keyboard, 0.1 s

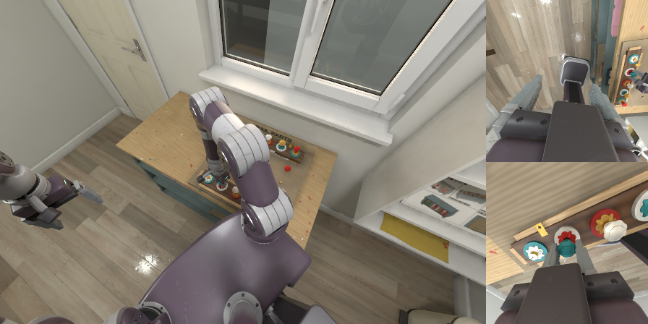R -108 818 405, -1 100 0, 73 0 -69, 34. L -451 493 157, 0 100 0, 73 0 68, 94. Base. Head -43 57. Camera 905, 0 84 54, 100 0 0

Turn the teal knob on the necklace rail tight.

R> e12 x5
